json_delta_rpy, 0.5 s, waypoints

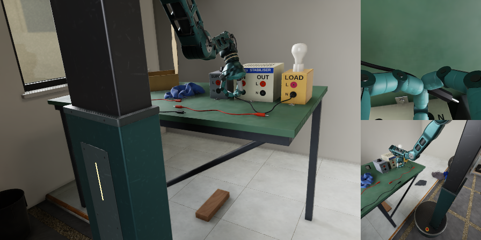R 550 64 45, 18 10 -98, 46 87 18, 0, tips 0 -6 132, 8 5 138, -8 5 139. Base. Camera -436 -523 305, 70 65 -30, 66 -74 -8

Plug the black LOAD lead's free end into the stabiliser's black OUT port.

{"arm": {"position": {"x": 36.8, "y": -48.9, "z": -5.3}, "rotation": {"roll": 10.8, "pitch": -3.6, "yaw": -33.0}, "grip": 0.08, "thumb": {"thumb_x": 0.0, "thumb_y": 8.9, "thumb_z": -7.5}, "index": {"index_x": -25.9, "index_y": -15.0, "index_z": -25.4}, "middle": {"middle_x": 25.9, "middle_y": -15.0, "middle_z": -25.5}}, "base": {"forward": 0.1, "left": 0.0, "turn_left": 0.0}}
